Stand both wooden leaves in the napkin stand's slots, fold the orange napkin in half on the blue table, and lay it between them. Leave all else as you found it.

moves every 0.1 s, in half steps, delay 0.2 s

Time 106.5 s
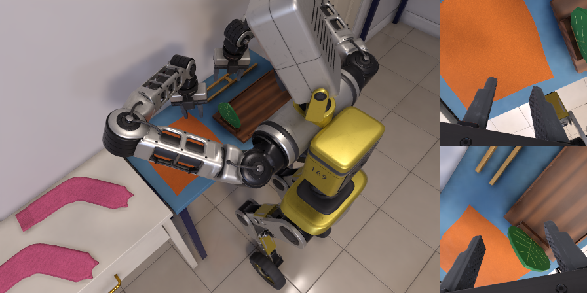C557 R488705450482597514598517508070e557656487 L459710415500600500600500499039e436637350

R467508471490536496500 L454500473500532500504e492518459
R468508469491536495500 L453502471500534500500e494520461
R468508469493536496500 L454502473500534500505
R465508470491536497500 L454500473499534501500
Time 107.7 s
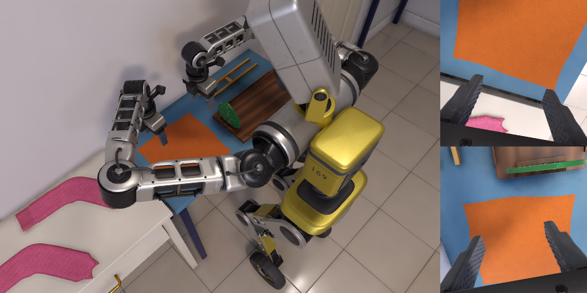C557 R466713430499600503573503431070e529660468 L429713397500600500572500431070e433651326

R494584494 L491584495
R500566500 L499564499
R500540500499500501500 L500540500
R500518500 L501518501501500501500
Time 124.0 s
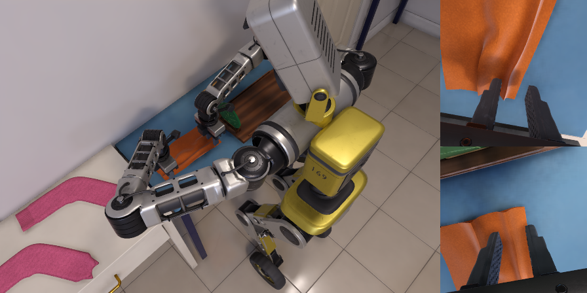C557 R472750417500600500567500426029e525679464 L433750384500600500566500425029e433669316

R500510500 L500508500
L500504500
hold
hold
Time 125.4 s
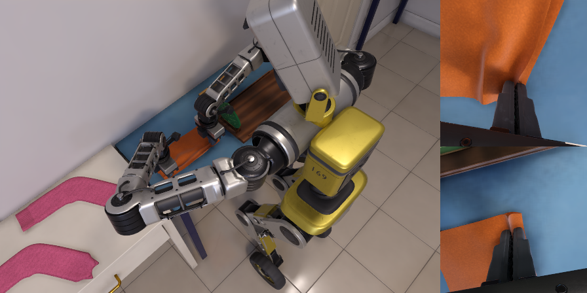C557 R472754417500600501567500426002e524681463 L433753384500600500566500425002e432670318

hold
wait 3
R499498501 L500498500
R496490504 L497492503
R493484507 L493484507
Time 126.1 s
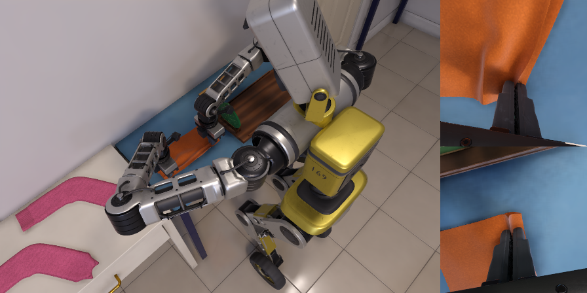C557 R472754417500600500567500426002e524681463 L433753384500600500566500425002e432670318

R495484509 L492484509
R495490509500500500532 L492488509500500500532e497490511
R494494506
hold
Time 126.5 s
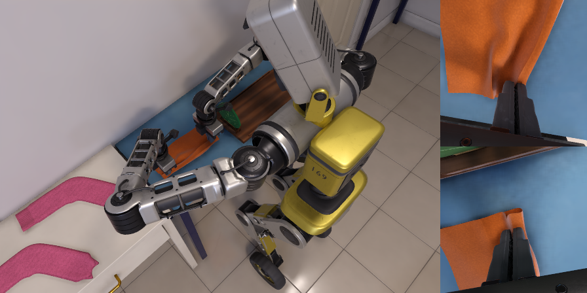C557 R471751419500600501567500426002e525680464 L432750386500600500567500425003e432670318

L500502500
R501498499 L500498500
R504490496 L506490497
R508482491 L510482490
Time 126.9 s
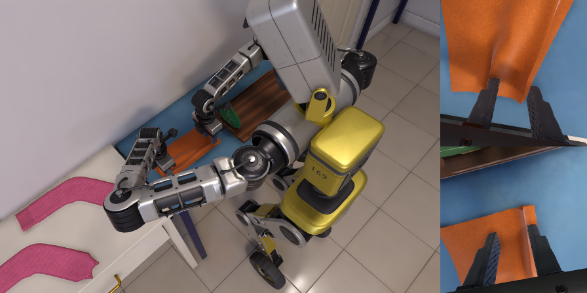C557 R470750419500600500567500426034e525679464 L431750386500600500567500425034e432668319

R517484480500500500503 L517484480500500500503
R524490473 L522488474500500500503
R518494481 L517494483
hold
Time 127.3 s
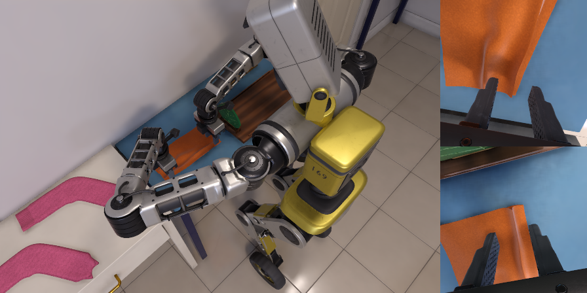C557 R473747416500600500567500426037e525678464 L434747383500600500566500425037e433668316

hold
hold
L501500499
hold
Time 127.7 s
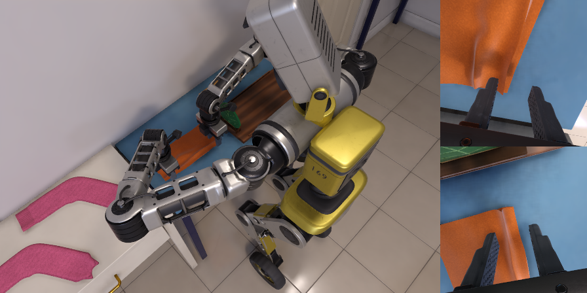C557 R475747415500600501567500426037e525677464 L435747382500600500566500425037e434669313

hold
hold
R511502486506500506493 L510502487507500507493
R522506474513500512490 L519506477513500512490
R521510476516500515500 L518512478514500514500
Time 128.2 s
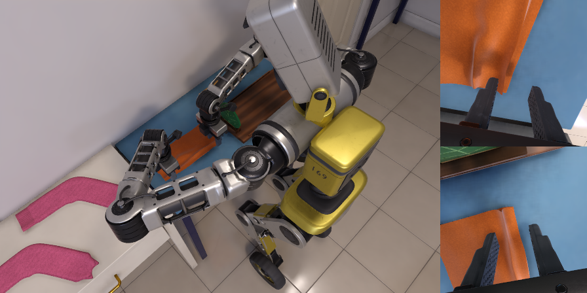C557 R475747415500600500567500426037e525677464 L436747382500600500566500425037e434669313

R511516488514500514500 L510516490514500511500
R503520497509500508500 L504520499510500507500
R499522501504500504500 L499520501506500506500
R493518507 L490516510
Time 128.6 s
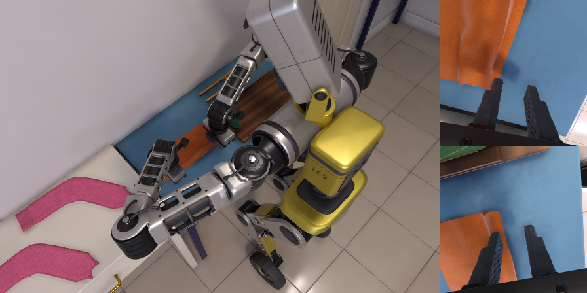C557 R478749411490599511566514426027e523676462 L439749378491599510566514426027e439671304

R489510512500500500496 L483510517500500500496
R488502516 L482504522
R485500519500500500491 L483500520500500500492
R482498519 L485500519
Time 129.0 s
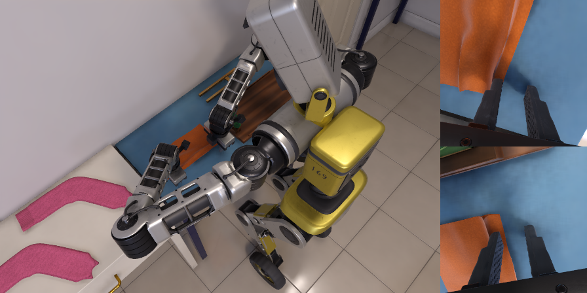C557 R477752412488599513566517427027e523678462 L437752380488599513565517426026e438672306

R485498516 L485498516
R490500510 L490498510
hold
R500500500
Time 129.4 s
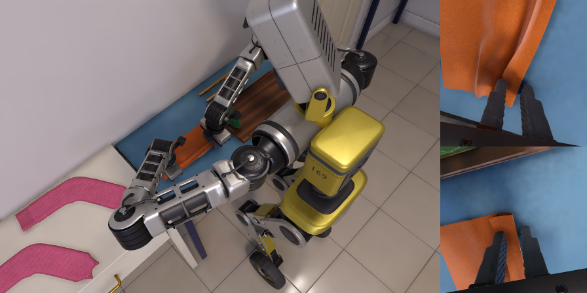C557 R474752416489599513566517427018e523677463 L434752384489599513565517426018e435671310

hold
R500500500501500501493 L500500500501500501493
R497500503503502503500 L497502503503500503500
R496500504507500504497 L496502504506500506505
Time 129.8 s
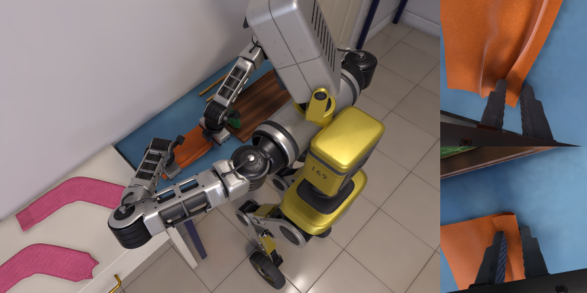C557 R473752416488599513566517427018e523677463 L433752384488598513565517426016e435671310

R494498506510500507500 L496498504507498507500
R496494504509500508512 L496496504510498507507
R494496506506500506500 L493496507
R495498509503500503520 L493498507503500503505
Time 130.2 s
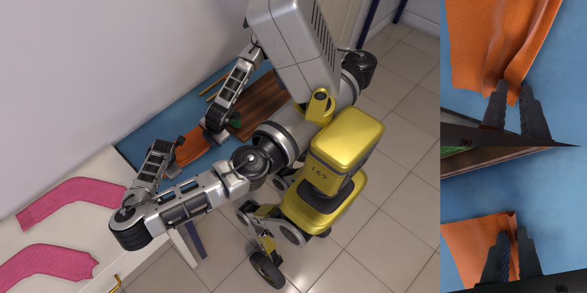C557 R472752417484597518565524428011e523677462 L432752385484597517565523428023e436671309

R493502510499500499500 L493500507
R493502507497500497500 L496502504
hold
L499502501
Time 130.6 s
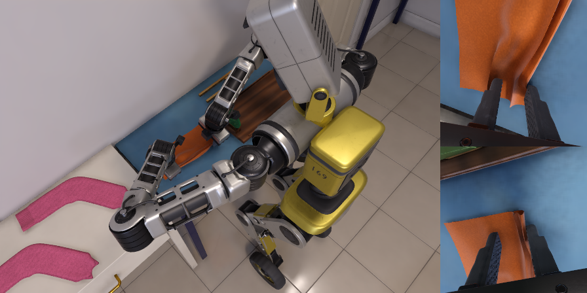C557 R471752419483597519564525428031e523676462 L431752387482596520565526428028e436672309

hold
R500502500
hold
hold
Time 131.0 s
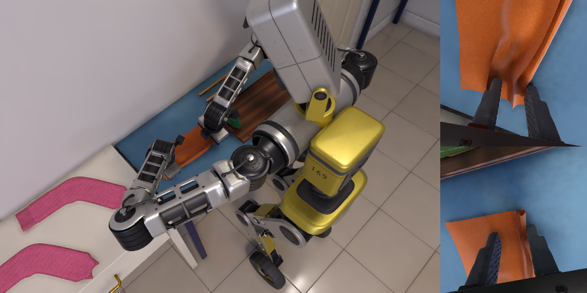C557 R471752419484597519565525428031e523676462 L431752387482596520565526428028e436672309

hold
R503502497497500497490 L501494499497500497503
R506504494494500494485 L503490497494502494505
R506506494489500492500 L507488498491500492500
R504506496484500488494 L513488498490500490500
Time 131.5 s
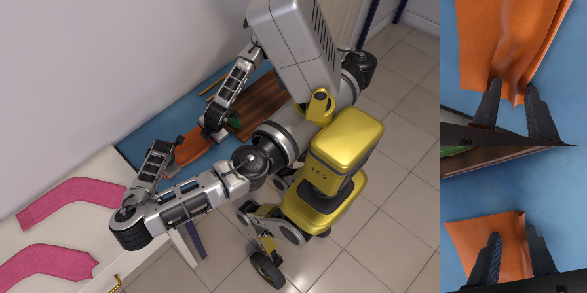C557 R471752418484597518565524428020e523676462 L431752387483597519565525428029e436671309

R503504497488500489500 L518492501490500493500
R503502497493500493495 L520494502491500495500
R503502497494500494495 L518498504493500493500
R501502499494500494500 L516500504494500494500
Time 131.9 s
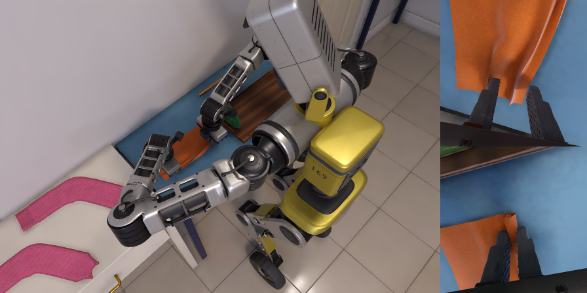C557 R472753418492599509566512426010e524679463 L433749386489599512566517427033e435670312

R501502499494500494500 L511500503494500494500
R501502499496500496500 L507500501
L501500501499500499500
L500500500
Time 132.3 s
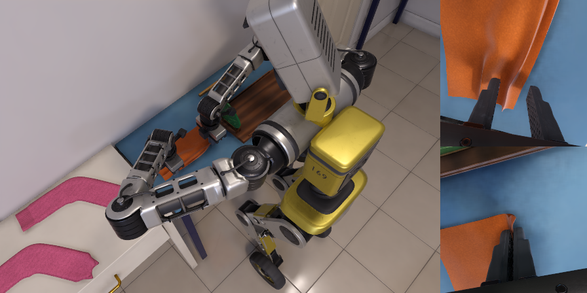C557 R472753417496600505567507426003e524680463 L437749387493599507566510426033e433670315

hold
hold
R503500500497500497500 L513498493506500506497
R501496501 L525498483510500510495
